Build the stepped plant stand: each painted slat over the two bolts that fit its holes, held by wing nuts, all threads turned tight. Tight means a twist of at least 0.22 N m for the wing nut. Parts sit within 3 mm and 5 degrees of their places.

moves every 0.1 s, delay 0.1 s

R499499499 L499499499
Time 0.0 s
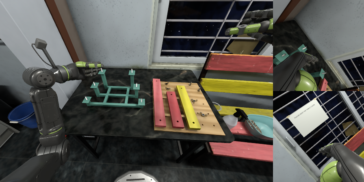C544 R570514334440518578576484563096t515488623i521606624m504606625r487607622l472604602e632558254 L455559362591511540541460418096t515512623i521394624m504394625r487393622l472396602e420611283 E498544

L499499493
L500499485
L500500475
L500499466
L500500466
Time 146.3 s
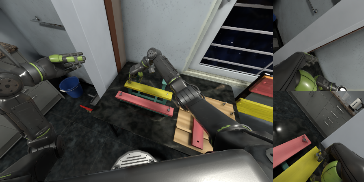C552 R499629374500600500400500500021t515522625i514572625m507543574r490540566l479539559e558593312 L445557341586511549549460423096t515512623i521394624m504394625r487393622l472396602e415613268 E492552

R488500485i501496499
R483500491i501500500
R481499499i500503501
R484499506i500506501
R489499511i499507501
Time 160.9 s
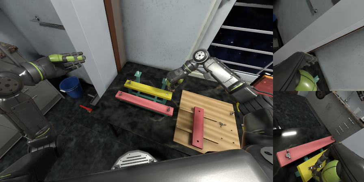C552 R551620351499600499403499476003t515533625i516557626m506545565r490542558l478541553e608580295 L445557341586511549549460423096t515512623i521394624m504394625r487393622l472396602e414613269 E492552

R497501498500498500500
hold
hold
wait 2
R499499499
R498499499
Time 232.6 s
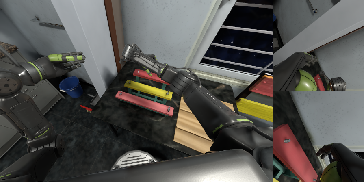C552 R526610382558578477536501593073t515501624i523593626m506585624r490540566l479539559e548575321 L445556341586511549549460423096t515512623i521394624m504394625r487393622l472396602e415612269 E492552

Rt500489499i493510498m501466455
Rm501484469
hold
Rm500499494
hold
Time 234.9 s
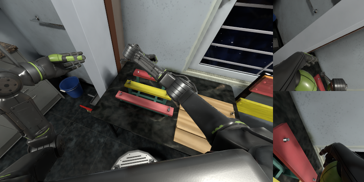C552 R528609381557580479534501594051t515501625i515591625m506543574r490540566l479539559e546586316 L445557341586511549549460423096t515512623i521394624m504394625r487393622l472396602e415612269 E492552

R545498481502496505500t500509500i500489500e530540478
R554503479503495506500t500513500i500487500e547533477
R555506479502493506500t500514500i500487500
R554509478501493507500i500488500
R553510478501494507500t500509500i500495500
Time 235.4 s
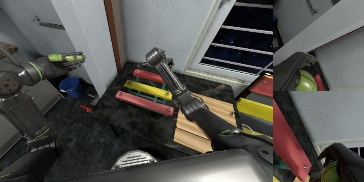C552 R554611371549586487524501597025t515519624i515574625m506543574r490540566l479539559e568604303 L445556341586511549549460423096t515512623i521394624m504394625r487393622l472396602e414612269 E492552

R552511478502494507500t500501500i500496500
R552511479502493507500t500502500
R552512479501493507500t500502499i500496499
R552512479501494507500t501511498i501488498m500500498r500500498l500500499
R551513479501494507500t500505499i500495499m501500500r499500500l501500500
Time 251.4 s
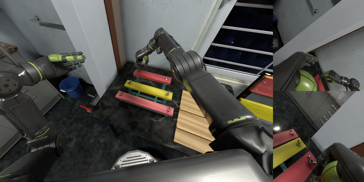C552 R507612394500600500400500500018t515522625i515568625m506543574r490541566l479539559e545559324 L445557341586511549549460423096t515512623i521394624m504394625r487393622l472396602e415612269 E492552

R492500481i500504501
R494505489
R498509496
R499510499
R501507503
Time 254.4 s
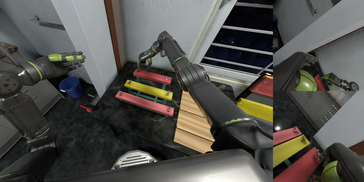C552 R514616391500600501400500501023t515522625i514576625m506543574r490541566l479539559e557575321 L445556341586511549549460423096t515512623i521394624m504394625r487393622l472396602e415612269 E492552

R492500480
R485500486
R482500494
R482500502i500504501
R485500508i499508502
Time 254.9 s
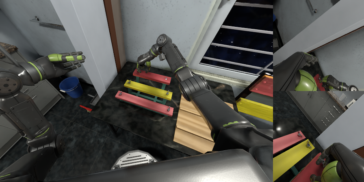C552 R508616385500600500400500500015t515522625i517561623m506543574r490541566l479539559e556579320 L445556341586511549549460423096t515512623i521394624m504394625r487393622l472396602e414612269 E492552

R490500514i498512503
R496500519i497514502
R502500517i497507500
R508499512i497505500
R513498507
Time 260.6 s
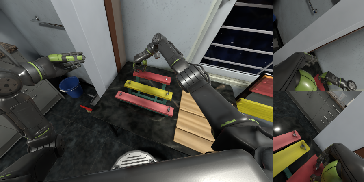C552 R505617389500600500400500500020t515522625i515571625m506543574r490541566l479539559e554570323 L445556341586511549549460423096t515512623i521394624m504394625r487393622l472396602e415612269 E492552

R502498502
R503498508
R505498511
R509499507e461470501
R513499501501500499500i500497499e480484500
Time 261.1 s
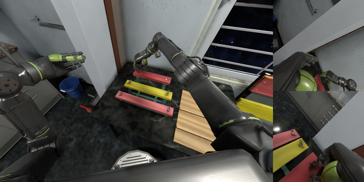C552 R506616394499600500400499500021t515522625i515574626m506543574r490541566l479539559e543558324 L445556341586511549549460423096t515512623i521394624m504394625r487393622l472396602e415613269 E492552

R516500498500500499500e512504501
R520499497i501495499
R518501488
R514499483i501494500
R508494486
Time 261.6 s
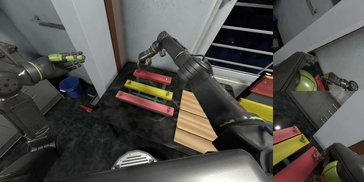C552 R513616393500600501400500500021t515522625i514574625m506543574r490541566l479539559e557564324 L445556341586511549549460423096t515512623i521394624m504394625r487393622l472396602e415612269 E492552

R501489492i501495500
R493488495i500499500
R487489494i500502500
R482494492
R480499491i500502500
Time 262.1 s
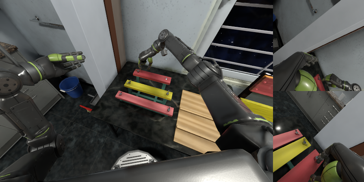C552 R511611389500600501400500500019t515522625i515569625m506543574r490541566l479539559e564566323 L445556341586511549549460423096t515512623i521394624m504394625r487393622l472396602e415612269 E492552

R485505493
R493509496
R498510498
R500509499
R499505501
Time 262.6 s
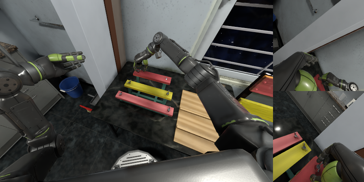C552 R506615387500600500400500500020t515522625i515571625m506543574r490541566l479539559e562569323 L445556341586511549549460423096t515512623i521394624m504394625r487393622l472396602e415612269 E492552

R498501503
R498498505
R499498506
hold
Ri499501500
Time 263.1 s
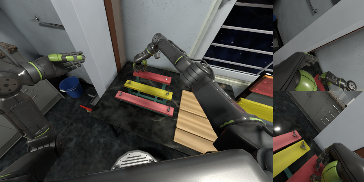C552 R505617390500600500400500500020t515522625i516570625m506543574r490541566l479539559e556567324 L445556341586511549549460423096t515512623i521394624m504394625r487393622l472396602e415612269 E492552

hold
Ri499502500
hold
Rt500505500i499497500
Rt500513500i500489500
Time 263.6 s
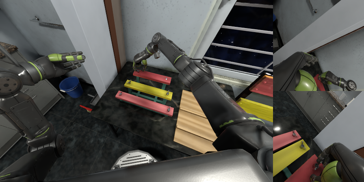C552 R505617390500600500400500500020t515522625i516571625m506543574r490541566l479539559e556566324 L445556341586511549549460423096t515512623i521394624m504394625r487393622l472396602e414612269 E492552

R501499499500501501500i500489500
R501500499500502501500t499505500i500492500
R501501499500503500500t500504498i500493498m500500499
R500501499500504499500t501511496i502487496m500500497r500500497l500500497
R500501500500507500500t502515495i503483494
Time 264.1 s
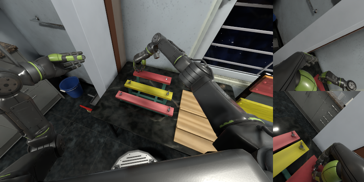C552 R504617390500600500400500503005t515533624i515564626m506543574r490541566l479539559e557567324 L445556341586511549549460423096t515512623i521394624m504394625r487393622l472396602e415612269 E492552

R500501500500512500500i502485495m500500497r500500497l501500497e515505497
R500501498500516500500t502509497m500500497r500500497l501501498
R501501498500521500500i501489496m500500497l501501498
R501502498500526500500t502506498m500500497r500500497l500500498
R501502498500533501500t503507498m500500497r500501497l500500498
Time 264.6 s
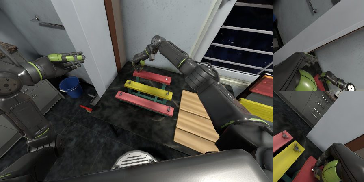C552 R503617390500600500405500531000t514541622i516557624m507544569r490541561l479540555e567571322 L445556341586511549549460423096t515512623i521394624m504394625r487393622l472396602e415612269 E492552

R502502498500539501500
R502502499500542501500t504507498m500500497r500501497l500501498
R501502499499543501500
R501502499499543501500m500500497r500501498l500501498
R501502499500545500500
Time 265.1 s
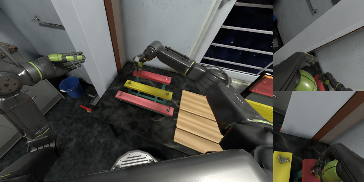C552 R502617390500600500449500586000t512541622i516556623m507544565r490542557l478541552e573572320 L445556341586511549549460423096t515512623i521394624m504394625r487393622l472396602e414612269 E492552

R501502498500546500500
R501502498500548500500m500501499r500501499
R501502499500548500500
R501502498500547500500
R502502498499544500500
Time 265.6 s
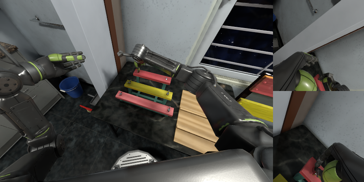C552 R502617391499600500530500595000t506541621i517556623m507545563r490543556l478541551e556573322 L445556341586511549549460423096t515512623i521394624m504394625r487393622l472396602e415612269 E492552

R502502498499538500500
R502502497500531499500
R502502496500524499500
R502502496499516500500
R502502495499508500500
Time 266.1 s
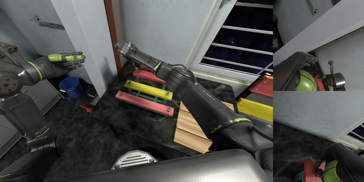C552 R502617391499600501576500565000t502542620i518554623m507545563r490543556l478541551e540571321 L445556341586511549549460423096t515512623i521394624m504394625r487393622l472396602e415612269 E492552

R501502495
hold
hold
R501498498500500500500
hold
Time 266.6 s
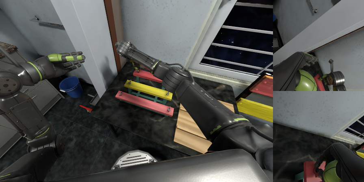C552 R502617391499600500577500563000t502542620i518554623m507545563r490543556l478541551e539570321 L445556341586511549549460423096t515512623i521394624m504394625r487393622l472396602e415612269 E492552

hold
hold
R501499498500500500500
hold
hold
hold
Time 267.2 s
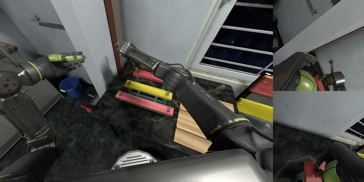C552 R502617392499600500577501564000t502542620i518552622m507545563r490543556l478541551e540571321 L445556341586511549549460423096t515512623i521394624m504394625r487393622l472396602e415612269 E492552

R501500497499491498500t512505499i500496499
R501501495499479498500t511499501i499502501m500500502r500499502l500499501
R501498495500473499500t509490503i498511503m500499504r500499504l501499505
R501494497500473499500t508484503i498516502m499499509r500498508l501497506
R501487498500477499500t508481504i497517503m500499506r500499505l501499507
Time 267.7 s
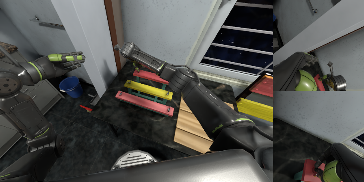C552 R502616391500600500554500584000t507541621i517555623m507544566r490542559l479540554e551573322 L445556341586511549549460423096t515512623i521394624m504394625r487393622l472396602e415612269 E492552

R501480496500482500500t510480503i498515501
R510475490500490501500t510484502i498508500m500500502r500500502l500500502
R524476484t504495501i500501500l500500501e533494499
R537485477t499502500i500497500m500500503r500500502e543498495
R545494472500500500500t497505500m500500502r500500502
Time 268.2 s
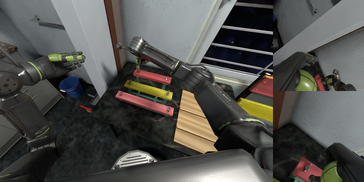C552 R509606386500600500534500594024t518519625i515573625m506543572r490541564l479539559e568571321 L445556341586511549549460423096t515512623i521394624m504394625r487393622l472396602e415612269 E492552

R549502470i500497500
R548505470r500499501
R547508469
R547509469499501500500
R547510470499503500500
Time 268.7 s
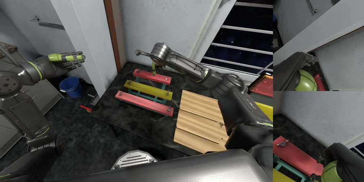C552 R534608371500600500534500594018t515524625i515570625m507543574r490540566l479539560e594575309 L445556341586511549549460423096t515512623i521394624m504394625r487393622l472396602e414612269 E492552

R546510471499504500500e540496470
R545512471500505499500e540493467
R545512471500506500500
R545513470499508500500
R546513471499509500500
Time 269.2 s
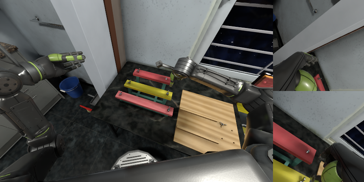C552 R559615355500600500543500590018t515524625i515569625m507543574r490540566l479539560e615572291 L445556341586511549549460423096t515512623i521394624m504394625r487393622l472396602e414612269 E492552

R545514471500509500500
R544514471500509499500
R544514471500510499500
R544515471500511500500
R544515471500511500500
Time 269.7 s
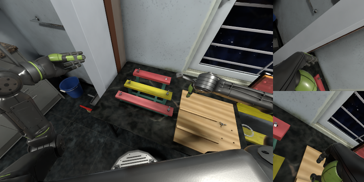C552 R583623340501600500559500581018t515524625i515569625m507543574r490540566l479539560e628560270 L445556342586511549549460423096t515512623i521394624m504394625r487393622l472396602e414612270 E492552

R544515472500512500500
R544516472500512500500
R543517471499513500500
R543517472500513500500
R543518472500513499500
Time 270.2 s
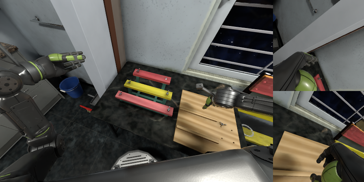C552 R607633325500600499575500566018t515524625i515569625m507543574r490540566l479539560e632545257 L445556342586511549549460423096t515512623i521394624m504394625r487393622l472396602e414612270 E492552

R543519472500513499500
R542520472500514500500
R540520473500514500500
R536520476500513500500
R527518482500509499500
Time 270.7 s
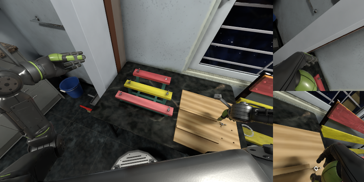C552 R630644311500600499589500545018t515524625i515569625m507543574r490540566l479539560e631539254 L445556342586511549549460423096t515512623i521394624m504394625r487393622l472396602e414612270 E492552

R517515488500506499500
R507509494
R501502498
hold
hold
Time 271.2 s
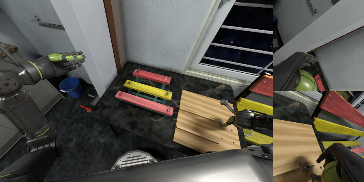C552 R636650307501600499593500538018t515524625i515569625m507543574r490540566l479539560e631541255 L445556342586511549549460423096t515512623i521394624m504394625r487393622l472396602e414612270 E492552

hold
hold
R498498500
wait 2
R499499500
hold
R499499500500498500500
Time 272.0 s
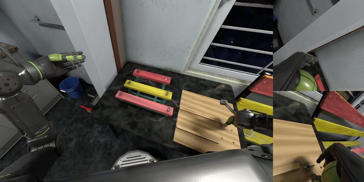C552 R636650307501600499592499538018t515524625i515569625m507543574r490540566l479539560e632541255 L445556342586511549549460423096t515512623i521394624m504394625r487393622l472396602e414612270 E492552

R498500498500489500500
R497501497500479501500
R496502496500472501500
R495502496500470500500e500491490
R495502496500471501500e500493490
